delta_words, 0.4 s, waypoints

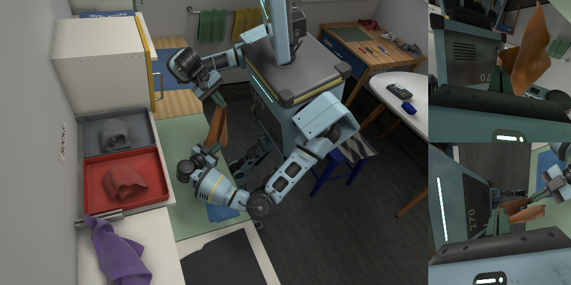R 94 633 751, 66 74 -14, -70 54 -47, 2. L 105 837 721, 65 7 75, -76 -1 66, 2. Base. Camera 1012, 7 75 66, 100 -10 0

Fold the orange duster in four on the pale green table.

R left 17 down 9 away 25 cw 11 tipright 1 close 2 L left 9 up 7 near 10 tipnear 6 ccw 10 tipleft 3 open 1 B500500500
